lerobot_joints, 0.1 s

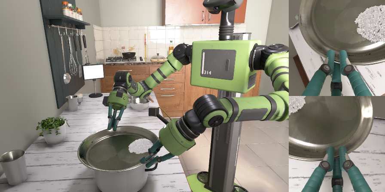R joints 30 37 -19 105 -130 74 -57, 591 -212 140, 61 35 -71, 79 -21 57, 11. L joints 71 24 -69 63 -88 55 -26, 659 30 138, 32 -62 -72, -84 -54 9, 11. Torso joints 686. Camera 1009 345 475, -71 -64 -29, -67 74 -2
{"right_j1.pos": 30.3, "right_j2.pos": 37.5, "right_j3.pos": -18.7, "right_j4.pos": 105.4, "right_j5.pos": -129.8, "right_j6.pos": 74.3, "right_j7.pos": -56.6, "right_grip.pos": 11, "left_j1.pos": 70.9, "left_j2.pos": 24.1, "left_j3.pos": -69.5, "left_j4.pos": 63.5, "left_j5.pos": -88.3, "left_j6.pos": 54.6, "left_j7.pos": -26.4, "left_grip.pos": 11, "t1.pos": 686.4}

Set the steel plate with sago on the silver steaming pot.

{"right_j1.pos": 30.0, "right_j2.pos": 37.4, "right_j3.pos": -19.0, "right_j4.pos": 104.7, "right_j5.pos": -129.5, "right_j6.pos": 73.5, "right_j7.pos": -57.5, "right_grip.pos": 0, "left_j1.pos": 70.8, "left_j2.pos": 23.7, "left_j3.pos": -69.9, "left_j4.pos": 62.8, "left_j5.pos": -88.8, "left_j6.pos": 54.2, "left_j7.pos": -26.4, "left_grip.pos": 0, "t1.pos": 686.5}
